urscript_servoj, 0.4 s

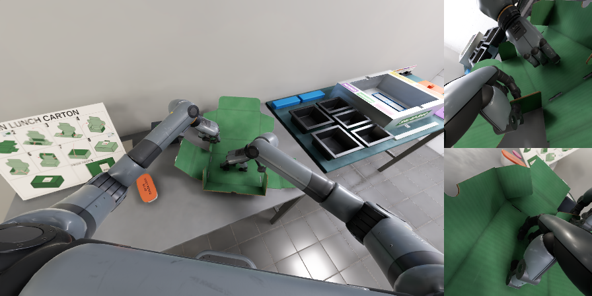R joints 34 31 -53 93 67 -59 -38, 504 8 801, 1 0 -100, 5 100 0, 25, tips 18 18 107, 27 75 107, 6 44 74, -13 41 66. L joints 30 31 -25 90 66 -74 -56, 600 129 871, 14 2 -99, -12 99 0, 0, tips 16 -37 106, 24 -51 109, 6 -44 68, -13 -40 60. Torso joints 698. Base. Head 8 52. Camera 122 10 1445, 61 9 -79, 14 -99 0
servoj([0.5962, 0.5336, -0.9195, 1.6315, 1.1710, -1.0300, -0.6702]) # right
rq_move(189) # right
set_thumb([0.018, 0.018, 0.107]) # right
set_index([0.027, 0.075, 0.107]) # right
set_middle([0.006, 0.044, 0.074]) # right
set_ring([-0.013, 0.041, 0.066]) # right
servoj([0.5196, 0.5362, -0.4419, 1.5661, 1.1480, -1.2931, -0.9696]) # left
rq_move(255) # left
set_thumb([0.016, -0.037, 0.106]) # left
set_index([0.024, -0.051, 0.109]) # left
set_middle([0.006, -0.044, 0.068]) # left
set_ring([-0.013, -0.040, 0.060]) # left
set_torso([0.698])
set_base([0.000, 0.000, 0.0000])
set_head([0.1409, 0.9091])

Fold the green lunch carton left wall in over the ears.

servoj([0.5911, 0.5251, -0.9250, 1.6025, 1.1767, -1.0169, -0.6912]) # right
rq_move(185) # right
set_thumb([0.017, 0.017, 0.108]) # right
set_index([0.027, 0.076, 0.109]) # right
set_ring([-0.013, 0.041, 0.065]) # right
servoj([0.3134, 0.5909, -0.4605, 1.8283, 1.0097, -1.1895, -0.9405]) # left
set_thumb([0.019, -0.044, 0.104]) # left
set_index([0.023, -0.043, 0.103]) # left
set_middle([0.006, -0.044, 0.065]) # left
set_ring([-0.013, -0.041, 0.058]) # left
set_torso([0.697])
set_base([0.000, 0.000, -0.0001])
